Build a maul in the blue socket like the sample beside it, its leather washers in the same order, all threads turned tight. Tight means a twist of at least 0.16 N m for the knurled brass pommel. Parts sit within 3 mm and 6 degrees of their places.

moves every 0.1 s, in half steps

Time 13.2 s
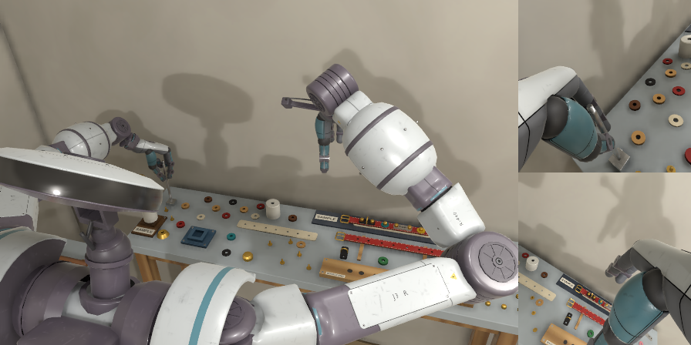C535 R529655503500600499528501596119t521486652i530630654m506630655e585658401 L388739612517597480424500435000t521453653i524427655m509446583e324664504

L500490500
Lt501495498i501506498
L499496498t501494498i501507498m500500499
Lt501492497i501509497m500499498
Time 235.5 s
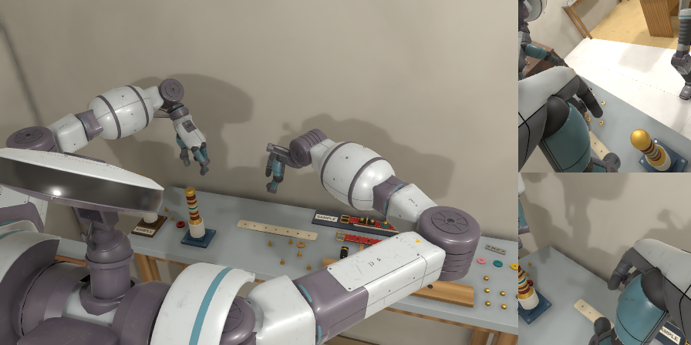C535 R487708543458591498495500600029t524524633i525593635m509554593e577661421 L428702566500600500429500571039t522483645i522401646m509446592e336648509

L500500500
hold
hold
hold
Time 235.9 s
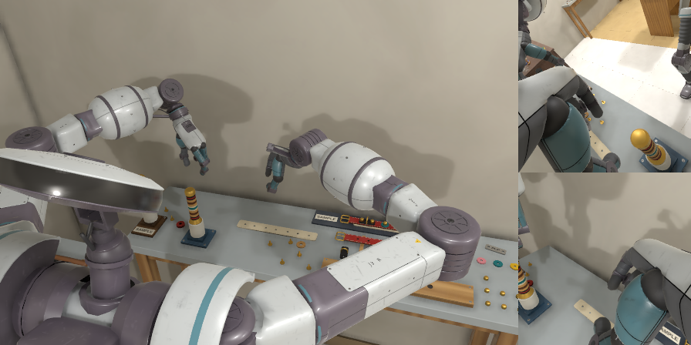C535 R487708543458591498495500600029t524524633i525593635m509554593e577661421 L428702566500600500429500571039t522483645i522401646m509446592e336648509

hold
hold
hold
hold
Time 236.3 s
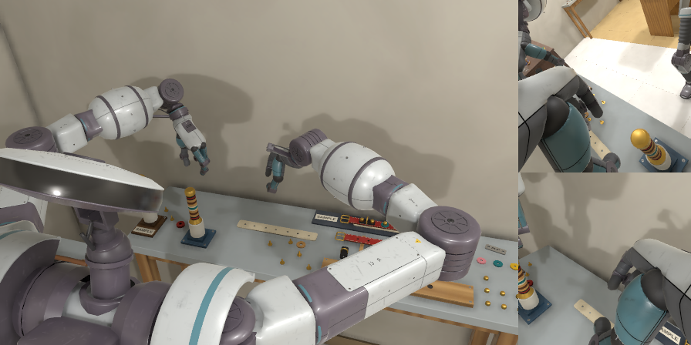C535 R487708543458591498495500600029t524524633i525593635m509554593e577661421 L428702566500600500429500571039t522483645i522401646m509446592e336648509

done
